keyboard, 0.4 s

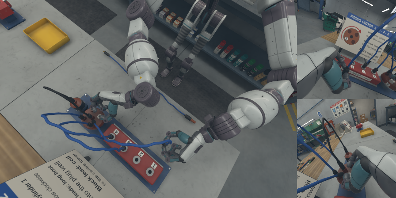R -179 599 129, -55 60 -58, -71 4 71, 12, tips 24 35 133, 26 81 135, 9 54 93. L 113 601 8, -77 59 22, 24 -4 97, 6, tips 24 -39 133, 27 -75 136, 9 -56 78. Base. Camera 719, 8 94 33, 100 -8 0

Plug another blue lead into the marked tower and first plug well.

L> a17 r13 s38 x6
